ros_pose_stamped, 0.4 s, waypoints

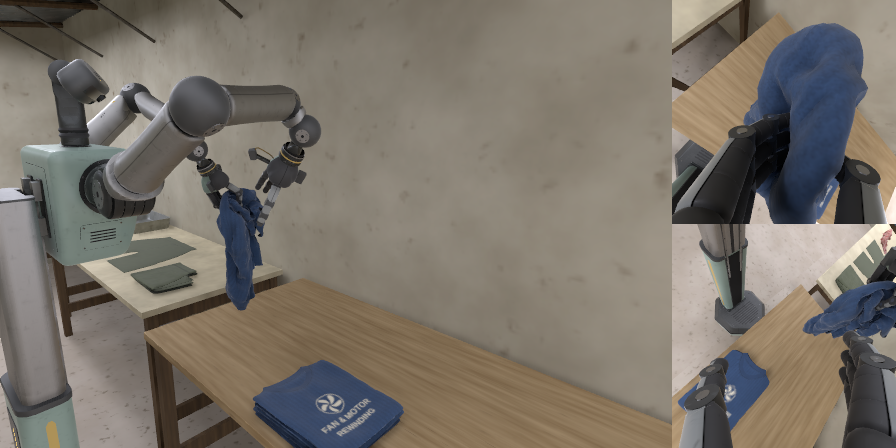R 386 -327 587, -11 58 -81, 63 67 39, 126, tips 0 -75 145, 23 74 147, 0 74 147, -23 74 147. L 507 28 506, 50 -1 -87, 55 -77 32, 12, tips 0 31 144, 23 3 145, 0 2 145, -23 4 144. Base. Camera -274 -1211 804, 71 67 -24, 69 -73 1
right_pose: {position: {x: 0.3859, y: -0.3266, z: 0.5868}, orientation: {x: -0.307, y: -0.901, z: -0.268, w: 0.152}}
right_gripper: {position: 0.1261}
right_thumb: {thumb_x: 0.0000, thumb_y: -0.0753, thumb_z: 0.1451}
right_index: {index_x: 0.0230, index_y: 0.0736, index_z: 0.1467}
right_middle: {middle_x: 0.0000, middle_y: 0.0736, middle_z: 0.1467}
right_ring: {ring_x: -0.0230, ring_y: 0.0736, ring_z: 0.1467}
left_pose: {position: {x: 0.5075, y: 0.0280, z: 0.5058}, orientation: {x: 0.909, y: 0.327, z: 0.241, w: 0.092}}
left_gripper: {position: 0.0118}
left_thumb: {thumb_x: 0.0000, thumb_y: 0.0314, thumb_z: 0.1438}
left_index: {index_x: 0.0230, index_y: 0.0028, index_z: 0.1453}
left_middle: {middle_x: 0.0000, middle_y: 0.0019, middle_z: 0.1455}
left_ring: {ring_x: -0.0230, ring_y: 0.0044, ring_z: 0.1437}
base: {forward: 0.0000, left: 0.0000, turn_left: 0.000}

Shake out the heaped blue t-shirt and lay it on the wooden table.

right_pose: {position: {x: 0.3827, y: -0.3261, z: 0.5775}, orientation: {x: -0.386, y: -0.839, z: -0.334, w: 0.191}}
left_pose: {position: {x: 0.5105, y: 0.0335, z: 0.5610}, orientation: {x: 0.919, y: 0.221, z: 0.305, w: 0.118}}
left_gripper: {position: 0.0000}
left_thumb: {thumb_x: 0.0000, thumb_y: 0.0008, thumb_z: 0.1325}
left_index: {index_x: 0.0230, index_y: 0.0169, index_z: 0.1367}
left_middle: {middle_x: 0.0000, middle_y: 0.0170, middle_z: 0.1372}
left_ring: {ring_x: -0.0230, ring_y: 0.0161, ring_z: 0.1370}
